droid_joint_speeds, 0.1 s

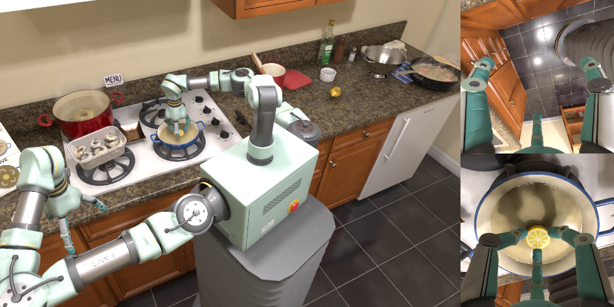R joints 91 18 -99 66 -116 99 -4, 608 -117 991, 0 0 -100, -93 -37 0, 39, tips 0 -27 146, 25 14 146, -24 14 146. L joints 124 87 -97 126 -129 143 -105, 298 432 1158, 0 0 -100, 0 -100 0, 142, tips 0 82 147, 71 -41 147, -71 -41 147. Torso joints 440. Base. Camera -360 464 1930, 53 -49 -69, -67 -74 2

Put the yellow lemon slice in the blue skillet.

[-0.01, -0.01, 0.00, -0.03, 0.00, -0.01, -0.02, 0.83, 0.000, 0.000, 0.000, 0.000, 0.000, 0.000, 0.000, 0.000, 0.000, 0.00, 0.00, 0.00, 0.00, 0.00, 0.00, 0.00, 0.00, 0.000, 0.000, 0.000, 0.000, 0.000, 0.000, 0.000, 0.000, 0.000, 0.000, 0.000, 0.000, 0.00]
